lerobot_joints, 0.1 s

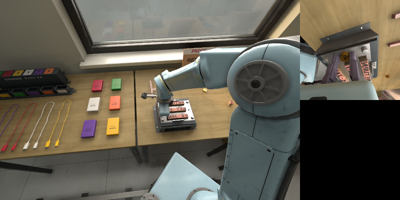R joints -46 27 16 116 -23 44 110, 288 382 84, 0 1 -100, 78 63 0, 27. Torso joints 501. Base. Camera -3 229 628, 45 35 -82, 62 -78 0
{"j1.pos": -46.3, "j2.pos": 27.3, "j3.pos": 16.5, "j4.pos": 115.8, "j5.pos": -23.4, "j6.pos": 44.3, "j7.pos": 110.0, "grip.pos": 37, "t1.pos": 501.5, "forward.pos": 0.0, "left.pos": 0.0, "turn_left.pos": 0.0}

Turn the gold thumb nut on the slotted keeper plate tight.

{"j1.pos": -41.8, "j2.pos": 28.1, "j3.pos": 23.4, "j4.pos": 116.1, "j5.pos": -28.7, "j6.pos": 44.6, "j7.pos": 86.8, "grip.pos": 50, "t1.pos": 501.5, "forward.pos": -0.2, "left.pos": 0.2, "turn_left.pos": 0.0}
